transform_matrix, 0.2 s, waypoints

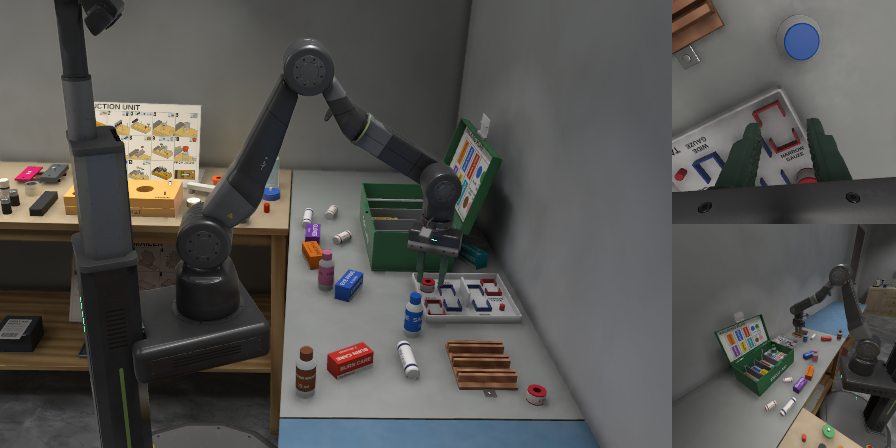R 509 -234 912, 1 0 -100, -72 69 0, 37. Base. Camera -279 -1318 1642, 41 81 -42, 90 -43 4
matrix: -0.690 -0.724 0.006 0.509 -0.724 0.690 -0.001 -0.234 -0.004 -0.005 -1.000 0.912; gripper: 0.037
base: 0.000 0.000 0.000

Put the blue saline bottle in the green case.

matrix: -0.795 -0.607 0.005 0.491 -0.607 0.795 -0.001 -0.244 -0.003 -0.004 -1.000 0.925
